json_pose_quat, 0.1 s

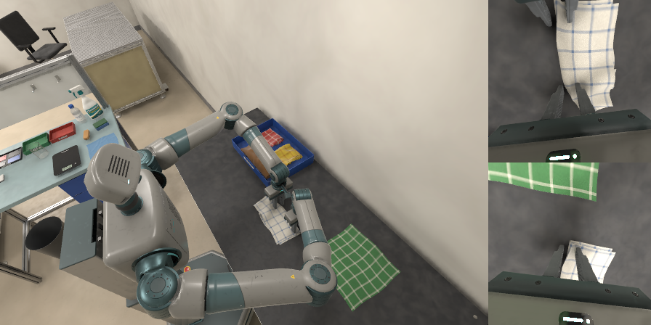R 590 -51 14, -6 -1 -100, -98 -18 6, 30. L 564 100 14, -5 -1 -100, -98 -18 6, 30. Base. Camera 320 -497 1150, 12 63 -77, 93 -35 -13
{"right": {"position": [0.590, -0.051, 0.014], "rotation": [0.021, 0.767, -0.641, -0.019], "gripper": 0.030}, "left": {"position": [0.564, 0.100, 0.014], "rotation": [0.022, 0.767, -0.641, -0.017], "gripper": 0.030}, "base": [0.000, 0.000, 0.000]}

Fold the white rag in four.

{"right": {"position": [0.590, -0.051, 0.012]}, "left": {"position": [0.564, 0.099, 0.012]}}
